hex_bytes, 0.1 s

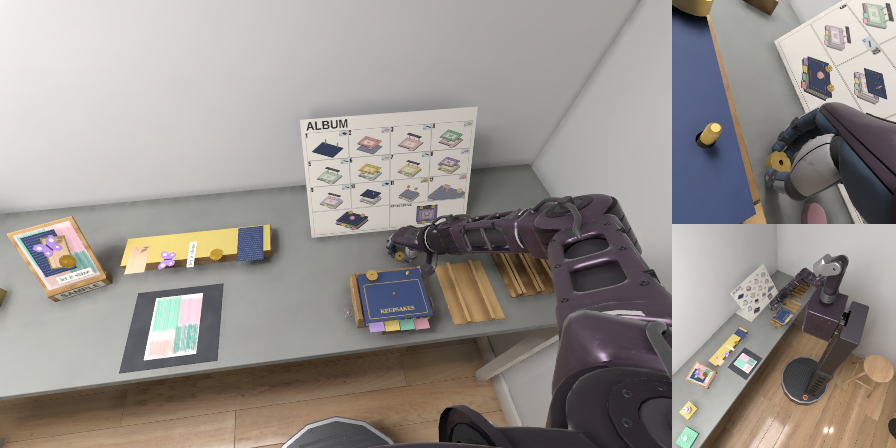R 160 722 424, 0 100 0, -74 0 68, 16, tips 13 26 103, 20 54 104, 5 56 105, -8 34 53, -18 33 48. Base. Camera 1576, 0 81 59, 100 0 0

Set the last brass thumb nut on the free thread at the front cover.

8038017F1800800800FB87FB7DC80E8008008008008008008018007F18078007EB800800800
